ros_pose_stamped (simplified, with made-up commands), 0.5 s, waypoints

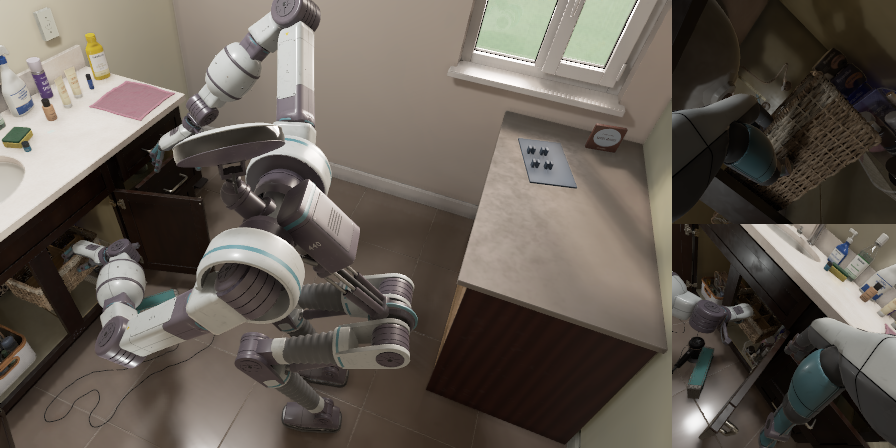R 618 -424 677, -1 0 -100, 97 24 -1, 119, tips 21 -14 152, 30 130 154, 6 130 155. L 944 -149 361, 55 16 -82, -83 20 -52, 9, tips 21 -47 153, 29 -81 154, 5 -74 154. Base. Camera -103 851 1758, 7 -71 -70, -98 -16 6
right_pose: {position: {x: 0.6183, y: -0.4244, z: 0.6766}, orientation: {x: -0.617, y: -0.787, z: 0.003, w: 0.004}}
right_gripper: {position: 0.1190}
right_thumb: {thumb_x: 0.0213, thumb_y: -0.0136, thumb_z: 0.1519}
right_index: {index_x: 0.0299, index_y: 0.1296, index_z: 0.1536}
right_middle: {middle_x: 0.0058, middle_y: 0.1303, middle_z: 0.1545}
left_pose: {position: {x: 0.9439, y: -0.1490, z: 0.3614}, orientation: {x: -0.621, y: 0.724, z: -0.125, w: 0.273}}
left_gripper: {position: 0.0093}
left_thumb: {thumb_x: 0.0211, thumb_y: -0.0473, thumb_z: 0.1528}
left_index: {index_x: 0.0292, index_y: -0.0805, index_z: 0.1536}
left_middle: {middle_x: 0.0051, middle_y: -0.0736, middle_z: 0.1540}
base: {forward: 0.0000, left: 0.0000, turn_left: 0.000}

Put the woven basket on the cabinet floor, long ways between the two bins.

right_pose: {position: {x: 0.6182, y: -0.4240, z: 0.6771}, orientation: {x: -0.621, y: -0.784, z: 0.003, w: 0.004}}
right_thumb: {thumb_x: 0.0212, thumb_y: -0.0135, thumb_z: 0.1519}
right_index: {index_x: 0.0300, index_y: 0.1295, index_z: 0.1536}
left_pose: {position: {x: 0.9593, y: -0.0821, z: 0.3452}, orientation: {x: -0.621, y: 0.718, z: -0.134, w: 0.285}}
left_gripper: {position: 0.0000}
left_thumb: {thumb_x: 0.0271, thumb_y: -0.0726, thumb_z: 0.1427}
left_index: {index_x: 0.0299, index_y: -0.0762, index_z: 0.1533}
left_middle: {middle_x: 0.0064, middle_y: -0.0580, middle_z: 0.1448}
base: {forward: 0.0001, left: 0.0002, turn_left: 0.000}
